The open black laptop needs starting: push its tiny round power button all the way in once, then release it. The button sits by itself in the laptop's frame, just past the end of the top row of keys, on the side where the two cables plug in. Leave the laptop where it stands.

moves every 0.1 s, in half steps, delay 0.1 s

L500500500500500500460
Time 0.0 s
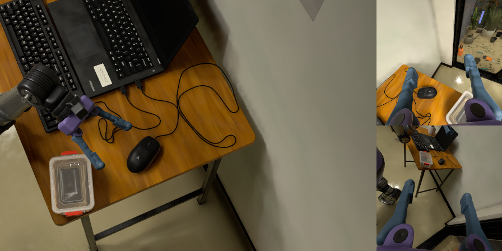C567 R458835254523542588597483483100e390863179 L486835371577541451451489413100e404881407

L496510520509502505460
L490524549520504510460
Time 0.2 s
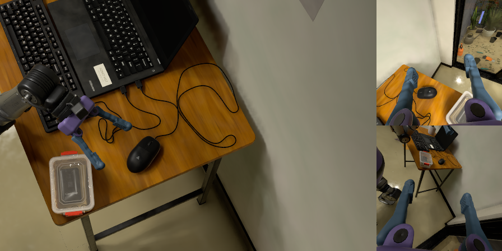C567 R458835254523542588597483483100e390863179 L486835371577541451451489413100e404881407

L486534575526506514460
L489542594528506518460
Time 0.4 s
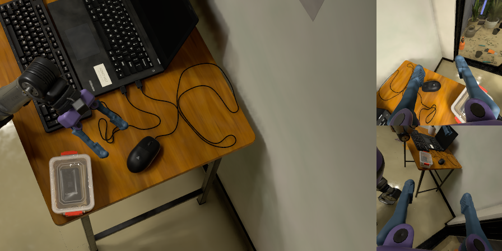C567 R458835254523542588597483483100e390863179 L485838376575547454450493413068e402880409

L494548600530504517460
L500548604530504517465
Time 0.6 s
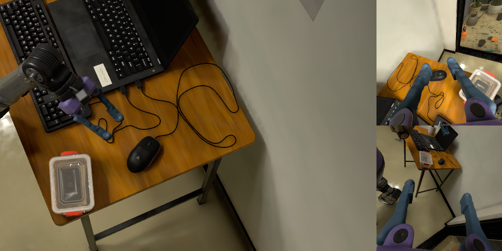C567 R458835254523542588597483483100e390863179 L484843389569559459448501414022e400877413

L504548604530506517500
L511548603530506517500
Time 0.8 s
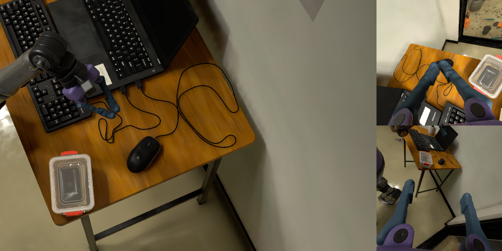C567 R458835254523541588597483483100e390863179 L484849401565567464446507416000e398874416

L517548602530504517500
L523548602532504516500
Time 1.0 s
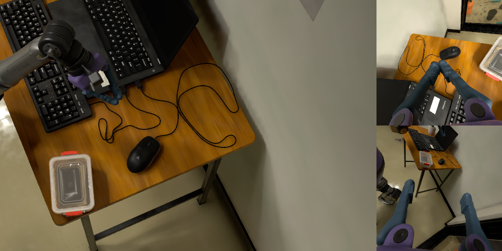C567 R458835254523542588597483483100e390863179 L485853409561573468444511418000e397870419

L529550599532504516500
L532550597530504517500
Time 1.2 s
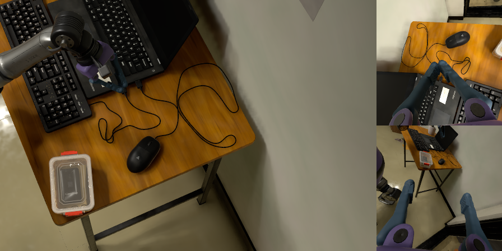C567 R458835254523542588597483483100e390863179 L488859423554581478441518422000e397866422

L539548597532504516500
L542548595532504516500
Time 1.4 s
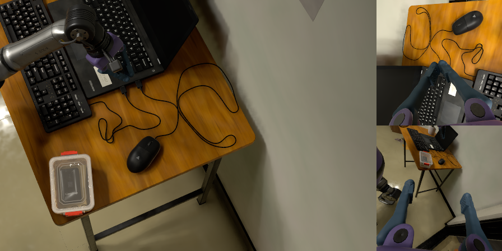C567 R458835254523542588597483483100e390863179 L491863431550585484438521424000e398861425

L543548588532504516500
L544546581531504514500
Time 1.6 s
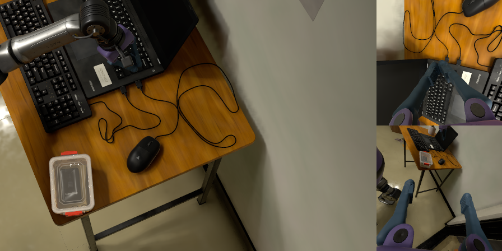C567 R458835254523542588597483483100e390863179 L496870444542591495435526429000e401855428

L540538567528504513500
L534530553523504511500
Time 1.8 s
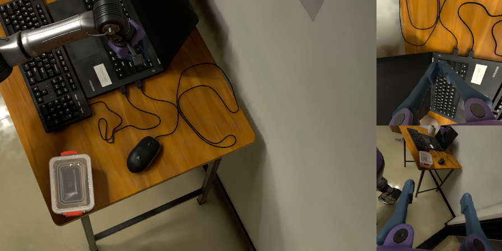C567 R458835254523542588597483483100e390863179 L501875452537593504432530434000e405849430

L522518534516502506500
hold
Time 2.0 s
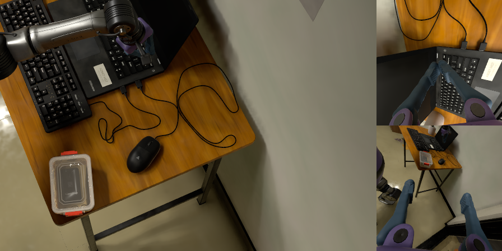C567 R458835254523542588597483483100e390863179 L504878457533594510429532437000e409843431

L504502503
hold
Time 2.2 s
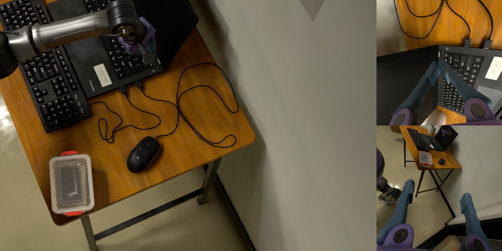C567 R458835254523542588597483483100e390863179 L505878458533594512429533438000e410841431

hold
L508514494
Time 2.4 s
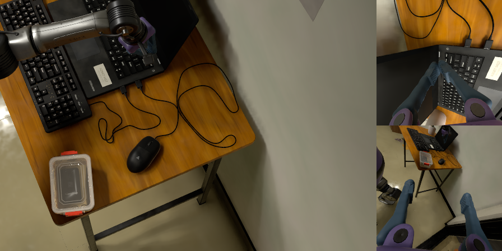C567 R458835254523542588597483483100e390863179 L505878458533594512429533438000e410841431

L519536484e511506495
L525550482
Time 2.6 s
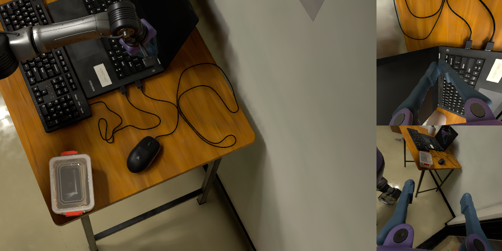C567 R458835254523542588597483483100e390863179 L506881457533594512429533437000e411841431

L522552485
L515548489
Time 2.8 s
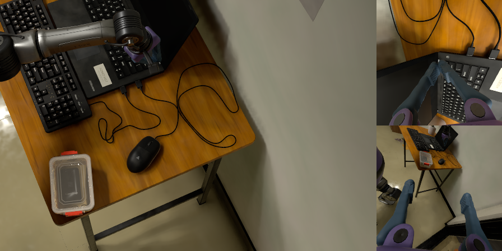C567 R458835254523542588597483483100e390863179 L509886455533594512429533437000e412842431

L509544491
L505536496
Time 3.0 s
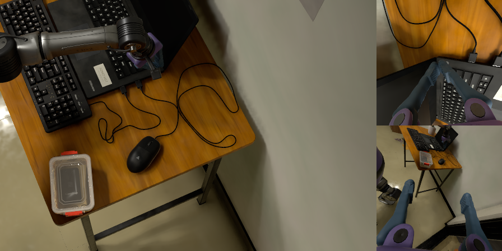C567 R458835254523542588597483483100e390863179 L510890455533594512429533437000e414842430

L502526499
L500518500
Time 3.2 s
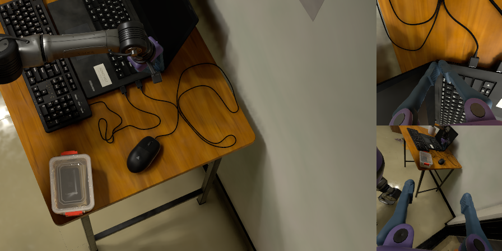C567 R458835254523542588597483483100e390863179 L511895454533594512429533437000e414843430

L500514500
L500510500
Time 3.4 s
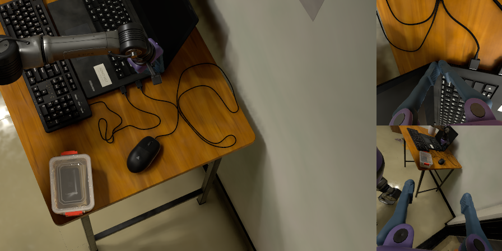C567 R458835254523542588597483483100e390863179 L511897454533594512429533437000e414844430

hold
L500500500
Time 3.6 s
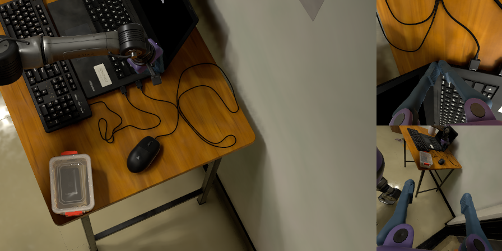C567 R458835254523541588597483483100e390863179 L511897454533593512429533437000e414844429

L500486500
L492464497
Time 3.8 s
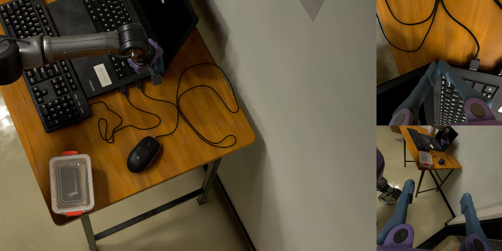C567 R458835254523542588597483483100e390863179 L511897454533594512429533437000e414844429

L478442490
L463436487
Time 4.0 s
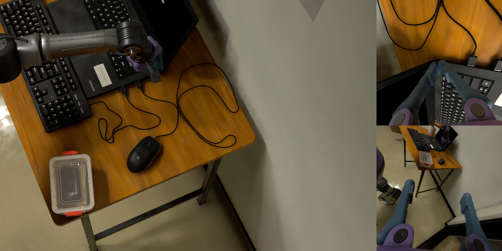C567 R458835254523542588597483483100e390863179 L509892453533593512429533437000e413843430

L455440484
L464458488
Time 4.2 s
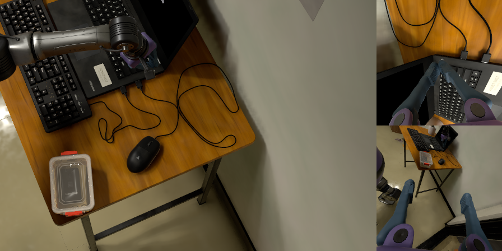C567 R458835254523542588597483483100e390863179 L505885452534593512429534438000e409844431

L482482495
hold
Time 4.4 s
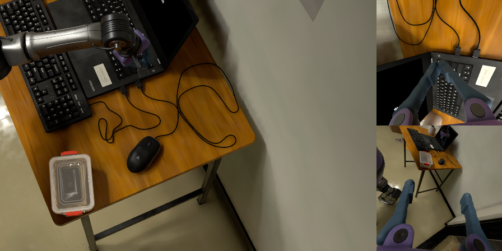C567 R458835254523541588597483483100e390863179 L502881451534593512430534438000e406846431

hold
L496496495500500500540
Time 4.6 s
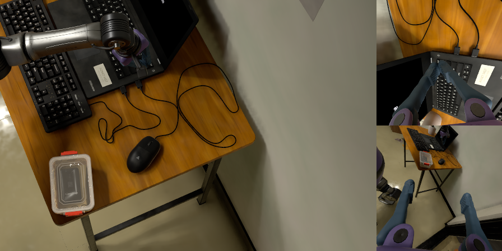C567 R458835254523542588597483483100e390863179 L501881451533593512429533437000e405846431

L473480475500500500540
L448462456500500500540
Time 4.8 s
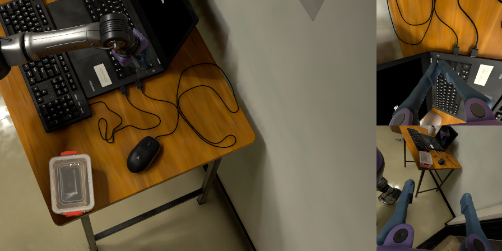C567 R458835254523542588597483483100e390863179 L501880450533593512429533437000e405846431

L434448445500500500540
L431446442501500502540
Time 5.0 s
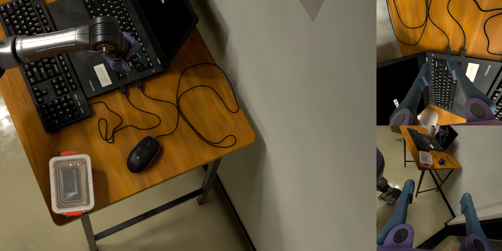C567 R458835254523542588597483483100e390863179 L494875444534593512430534438047e401849431

L441456450499500503540
L456468463499500503536
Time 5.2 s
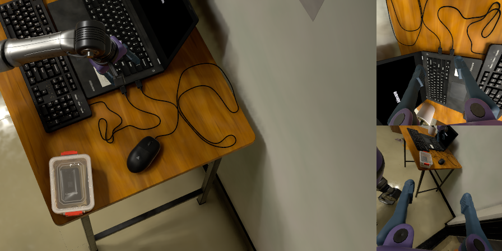C567 R458835254523542588597483483100e390863179 L486869438534593513430534438076e396852430

L475484481
hold
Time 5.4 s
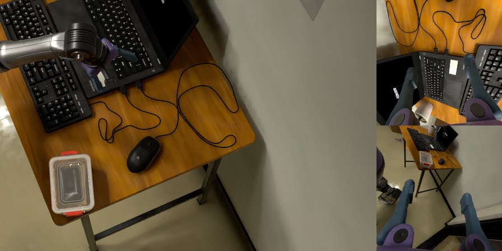C567 R458835254523542588597483483100e390863179 L482866434533593513429534438100e394854430

L500500500
hold
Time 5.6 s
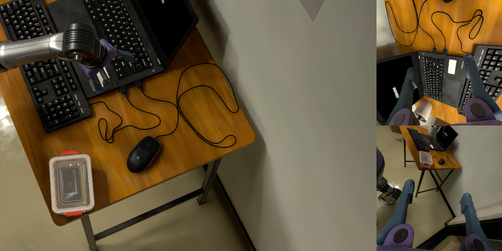C567 R458835254523542588597483483100e390863179 L482866434533593513429534438100e394854430

hold
hold
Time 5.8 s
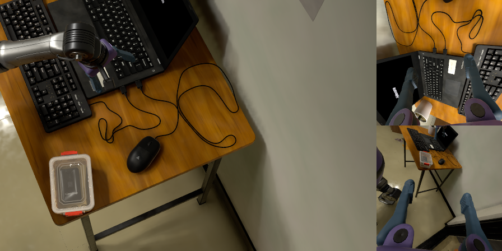C567 R458835254523542588597483483100e390863179 L482866434533594512429533438100e394854430

hold
hold
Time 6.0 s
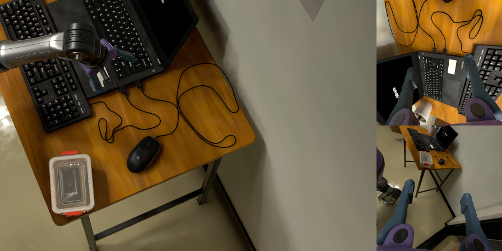C567 R458835254523542588597483483100e390863179 L482866434533594512429533438100e394854430

hold
hold
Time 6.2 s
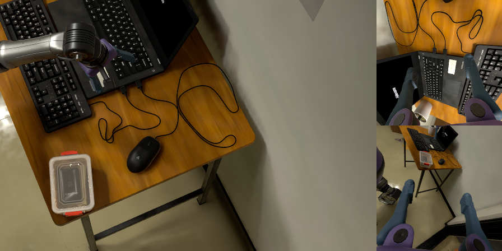C567 R458835254523542588597483483100e390863179 L482866434533594512429533438100e394854430

hold
hold
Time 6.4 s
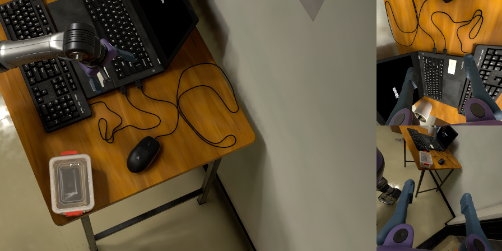C567 R458835254523542588597483483100e390863179 L482866434533594512429533438100e394854430

hold
hold
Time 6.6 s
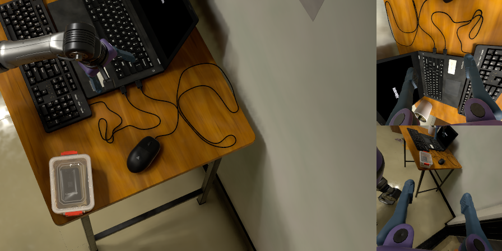C567 R458835254523542588597483483100e390863179 L482866434533594512429533438100e394854430

hold
hold
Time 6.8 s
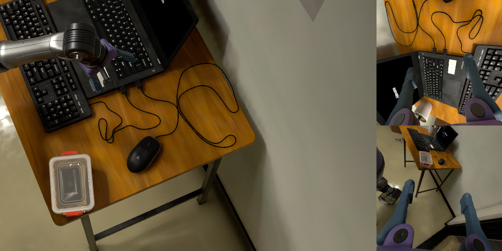C567 R458835254523542588597483483100e390863179 L482866434533594512429533438100e394854430

hold
hold
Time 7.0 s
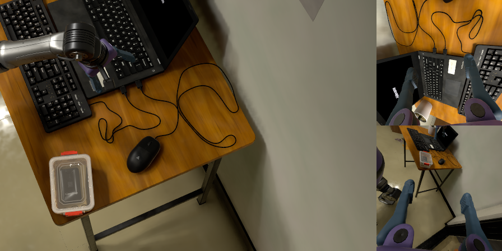C567 R458835254523542588597483483100e390863179 L482866434533594512429533438100e394854430

done
